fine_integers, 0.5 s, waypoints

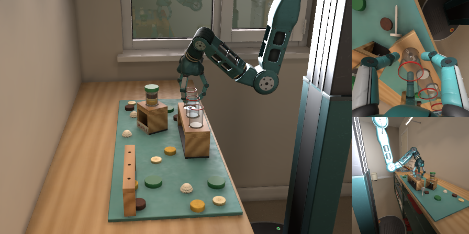R 384 -86 157, 0 -1 -100, -46 89 -1, 55, tips 0 -36 152, 31 18 152, -31 18 152. Base. Camera 599 1333 703, -10 -91 -40, -99 11 0
38395,-8633,15726,-7449,30517,-82,5510,0,-3600,15209,3094,1786,15231,-3103,1792,15232,0,0,0

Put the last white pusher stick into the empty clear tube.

38569,-9173,21500,-7416,29828,-604,4328,0,-2802,15208,2394,1386,15231,-2405,1392,15232,1,1,2
